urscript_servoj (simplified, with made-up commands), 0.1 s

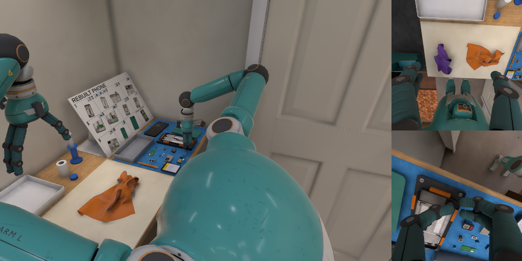R joints 98 125 -97 119 100 -64 -103, 320 -512 20, 0 0 -100, -42 91 0, 8, tips 0 -13 129, 12 12 131, -12 12 130. L joints 131 44 -60 80 -71 115 -17, 480 45 313, 0 0 -100, 0 -100 0, 126, tips 0 75 145, 12 -74 147, -12 -74 147. Torso joints 401. Base. Camera -37 379 664, 29 -81 -50, -94 -34 2
right: servoj([1.7054, 2.1842, -1.6984, 2.0756, 1.7446, -1.1150, -1.7975])
right: rq_move(239)
right: set_thumb([0.000, -0.013, 0.129])
right: set_index([0.012, 0.012, 0.131])
right: set_middle([-0.012, 0.012, 0.130])
left: servoj([2.2900, 0.7758, -1.0436, 1.4050, -1.2442, 1.9998, -0.3053])
left: rq_move(0)
left: set_thumb([0.000, 0.075, 0.145])
left: set_index([0.012, -0.074, 0.147])
left: set_middle([-0.012, -0.074, 0.147])
set_torso([0.401])
set_base([0.000, 0.000, 0.0000])

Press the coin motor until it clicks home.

right: servoj([1.6932, 2.1744, -1.7126, 2.0759, 1.7350, -1.0902, -1.7960])
right: set_thumb([0.000, -0.013, 0.130])
right: set_middle([-0.012, 0.011, 0.130])
left: servoj([2.2903, 0.7750, -1.0439, 1.4040, -1.2447, 1.9998, -0.3056])
set_base([0.000, 0.000, -0.0001])
